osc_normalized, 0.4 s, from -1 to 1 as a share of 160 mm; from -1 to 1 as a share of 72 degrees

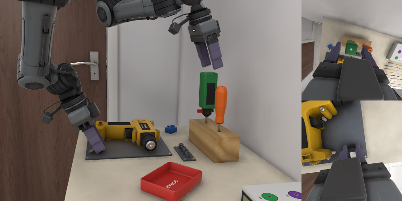R 124 -113 19, 46 0 -89, 0 -100 0, 25. L 454 -79 247, 34 2 -94, 7 -100 0, 66. Base. Camera 126 -878 297, 18 96 -19, 98 -18 2

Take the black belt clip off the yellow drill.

[0.000, 0.000, 0.000, 0.000, 0.000, 0.000, 0.07, 0.000, 0.000, 0.000, 0.000, 0.000, 0.000, -0.41, 0.000, 0.000, 0.000]
